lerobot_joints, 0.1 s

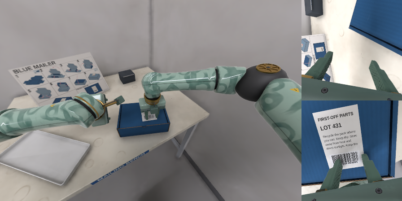R joints 106 11 -104 88 119 -90 90, 507 -6 90, 7 1 -100, 23 -97 0, 41. L joints 80 47 -75 136 83 -131 47, 492 204 157, 68 16 -71, -70 -16 -70, 77. Torso joints 275. Base. Head 0 42. Camera 175 0 497, 74 0 -67, 0 -100 0
{"right_j1.pos": 105.9, "right_j2.pos": 11.1, "right_j3.pos": -104.0, "right_j4.pos": 88.1, "right_j5.pos": 118.9, "right_j6.pos": -90.2, "right_j7.pos": 90.0, "right_grip.pos": 38, "left_j1.pos": 80.0, "left_j2.pos": 47.4, "left_j3.pos": -74.6, "left_j4.pos": 136.3, "left_j5.pos": 83.3, "left_j6.pos": -130.9, "left_j7.pos": 47.4, "left_grip.pos": 70, "t1.pos": 274.8, "forward.pos": 0.0, "left.pos": 0.0, "turn_left.pos": 0.0, "pan.pos": -0.1, "tilt.pos": 42.0}

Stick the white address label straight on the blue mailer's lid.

{"right_j1.pos": 108.3, "right_j2.pos": 12.9, "right_j3.pos": -103.3, "right_j4.pos": 89.6, "right_j5.pos": 121.5, "right_j6.pos": -91.8, "right_j7.pos": 89.9, "right_grip.pos": 70, "left_j1.pos": 80.2, "left_j2.pos": 47.4, "left_j3.pos": -74.6, "left_j4.pos": 136.5, "left_j5.pos": 83.6, "left_j6.pos": -131.3, "left_j7.pos": 47.8, "left_grip.pos": 70, "t1.pos": 274.4, "forward.pos": 0.0, "left.pos": 0.1, "turn_left.pos": 0.0, "pan.pos": -0.1, "tilt.pos": 42.0}
